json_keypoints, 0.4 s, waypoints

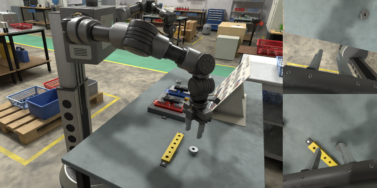R 623 -413 924, 1 2 -100, 69 -73 -1, 52. L 459 431 1000, 0 0 -100, -31 -95 0, 40. Base. Camera 513 -1127 1422, -14 89 -44, 98 17 3
{"right": {"points": [621.7, -415.0, 1044.2, 598.6, -386.6, 924.5, 647.8, -438.5, 924.1]}, "left": {"points": [459.1, 431.4, 1120.4, 449.8, 402.6, 1000.4, 468.6, 460.0, 1000.4]}, "base": [0.0, 0.0, 0.000]}

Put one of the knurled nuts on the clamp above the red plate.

{"right": {"points": [628.4, -455.8, 1027.7, 601.2, -432.7, 907.7, 655.4, -479.4, 907.8]}, "left": {"points": [459.2, 431.4, 1120.7, 450.0, 402.6, 1000.7, 468.8, 460.1, 1000.7]}}
